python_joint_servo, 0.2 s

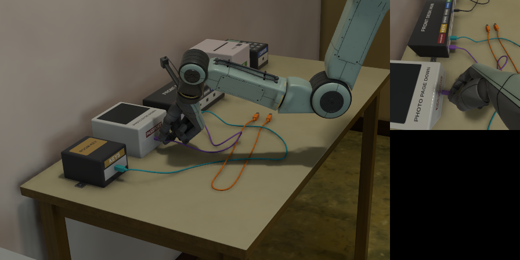R joints 6 12 99 -19 -98 142, 618 -128 43, 67 1 -74, -60 -57 -55, 0, tips 28 58 145, 28 77 151, 7 49 77, -13 45 71. Torso joints 665. Base. Camera 590 1474 805, -3 -91 -42, -100 6 -5
arm.servo_j([0.097, 0.206, 1.724, -0.328, -1.707, 2.479])
arm.gripper.move(0.000)
arm.move_thumb(0.028, 0.058, 0.145)
arm.move_index(0.028, 0.077, 0.151)
arm.move_middle(0.007, 0.049, 0.077)
arm.move_ring(-0.013, 0.045, 0.071)
torso.move(0.665)
base.move(0.000, 0.000, 0.000)

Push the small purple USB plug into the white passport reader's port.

arm.servo_j([0.097, 0.209, 1.721, -0.329, -1.701, 2.477])
arm.move_thumb(0.027, 0.068, 0.140)
arm.move_index(0.027, 0.065, 0.148)
